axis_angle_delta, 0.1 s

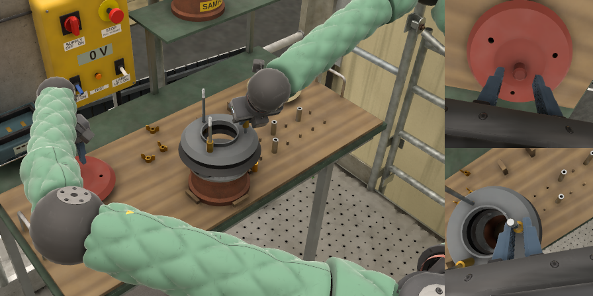R 705 39 226, 54 -22 -81, -36 -93 1, 14. L 957 393 99, 0 0 -100, 0 100 0, 44. Base. Camera -57 746 1043, 58 -48 -66, -63 -78 1

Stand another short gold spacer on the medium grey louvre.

right position: 0.1 0.0 -1.6; rotation: 0.78 -0.63 0.01 0.4; gripper: 3.1
left position: -0.1 0.0 0.2; rotation: 0.47 -0.88 -0.06 0.1
base: 0.0 0.0 0.0
